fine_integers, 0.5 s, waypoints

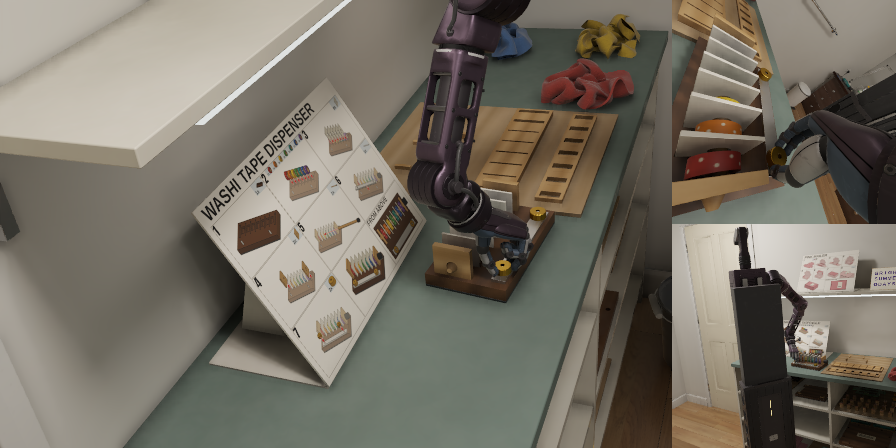R 238 -341 44, 0 4 -100, -99 11 0, 18, tips 10 24 104, 20 56 105, 5 55 104, -8 34 52, -17 33 47. Base. Camera 847 486 785, -33 -78 -53, -87 47 -14
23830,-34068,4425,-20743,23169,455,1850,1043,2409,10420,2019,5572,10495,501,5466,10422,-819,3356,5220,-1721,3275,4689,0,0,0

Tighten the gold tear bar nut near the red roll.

23660,-34138,4479,-5990,30367,87,353,1539,3948,10026,1911,4937,10315,502,5052,10308,-812,3345,4894,-1752,3330,4366,-9,11,-1
